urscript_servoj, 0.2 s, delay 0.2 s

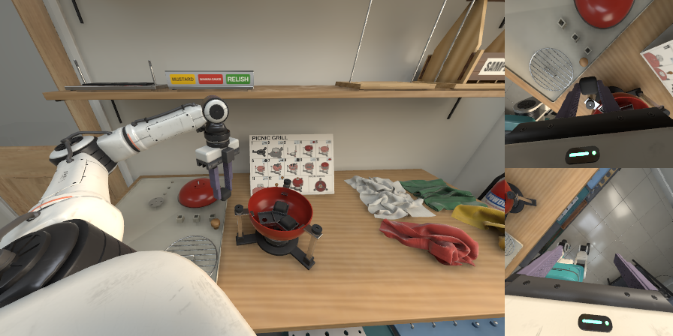R joints 153 36 -112 100 -39 100 -120, 336 -161 1258, 0 0 -100, 0 -100 0, 128. L joints 108 91 -91 111 96 -106 126, 338 470 1046, 0 1 -100, 96 27 0, 42. Torso joints 394. Base. Head 50 30. Camera 128 69 1388, 56 66 -50, 77 -64 0
servoj([2.6649, 0.6226, -1.9469, 1.7530, -0.6791, 1.7500, -2.1021]) # right
rq_move(0) # right
servoj([1.8822, 1.5936, -1.5890, 1.9423, 1.6679, -1.8502, 2.2049]) # left
rq_move(171) # left
set_torso([0.394])
set_base([0.000, 0.000, 0.0000])
set_head([0.8729, 0.5220])

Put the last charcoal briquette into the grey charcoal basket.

servoj([2.6638, 0.6226, -1.9472, 1.7528, -0.6791, 1.7492, -2.1025]) # right
servoj([1.9284, 1.3123, -1.6366, 1.8635, 1.7400, -1.8100, 2.0369]) # left
rq_move(180) # left
